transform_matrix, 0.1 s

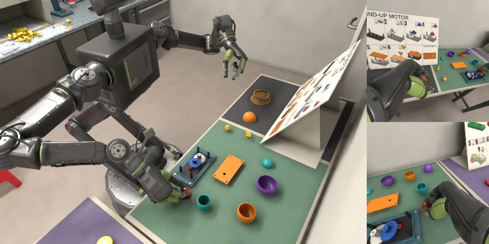R 472 -340 29, 46 51 -73, 75 -66 1, 4, tips 15 33 124, 16 60 125, 6 44 74, -9 40 66, -21 39 59. L 440 120 153, -4 -68 -73, -100 7 -1, 8, tips 15 -31 124, 15 -64 126, 6 -44 74, -10 -40 66, -22 -39 60. Camera 709 -695 683, -39 64 -67, 88 47 -6
right matrix: 0.476 0.752 0.456 0.472 0.551 -0.659 0.512 -0.340 0.686 0.007 -0.728 0.029; gripper: 0.004; thumb: 0.015 0.033 0.124; index: 0.016 0.060 0.125; middle: 0.006 0.044 0.074; ring: -0.009 0.040 0.066; little: -0.021 0.039 0.059
left matrix: -0.055 -0.998 -0.037 0.440 -0.729 0.065 -0.681 0.120 0.682 -0.010 -0.731 0.153; gripper: 0.008; thumb: 0.015 -0.031 0.124; index: 0.015 -0.064 0.126; middle: 0.006 -0.044 0.074; ring: -0.010 -0.040 0.066; little: -0.022 -0.039 0.060

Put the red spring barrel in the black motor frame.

right matrix: 0.475 0.752 0.456 0.472 0.551 -0.659 0.512 -0.340 0.686 0.008 -0.728 0.029; gripper: 0.000; thumb: 0.015 0.036 0.124; index: 0.016 0.056 0.125; ring: -0.010 0.041 0.065
left matrix: -0.054 -0.998 -0.038 0.440 -0.729 0.066 -0.681 0.120 0.682 -0.009 -0.731 0.153; middle: 0.006 -0.044 0.075; ring: -0.010 -0.040 0.065
